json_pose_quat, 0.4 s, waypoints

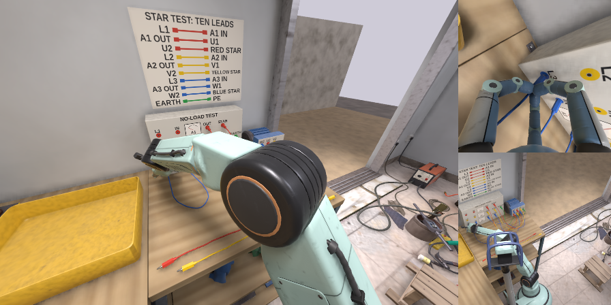R 701 202 914, 75 0 -67, 33 -87 37, 1, tips 0 -10 132, 5 3 130, -9 5 133. Base. Head -24 30. Camera 98 173 1307, 79 -35 -51, -41 -91 0
{"arm": {"position": [0.701, 0.202, 0.914], "rotation": [0.105, 0.882, 0.237, 0.394], "gripper": 0.001, "thumb": [0.000, -0.010, 0.132], "index": [0.005, 0.003, 0.130], "middle": [-0.009, 0.005, 0.133]}, "base": [0.000, 0.000, 0.000], "head": [-0.420, 0.532]}

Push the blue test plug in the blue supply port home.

{"arm": {"position": [0.714, 0.201, 0.913], "rotation": [0.105, 0.882, 0.237, 0.395], "gripper": 0.000, "thumb": [0.000, -0.001, 0.127], "index": [-0.003, -0.002, 0.124], "middle": [0.004, -0.002, 0.123]}, "head": [-0.419, 0.532]}
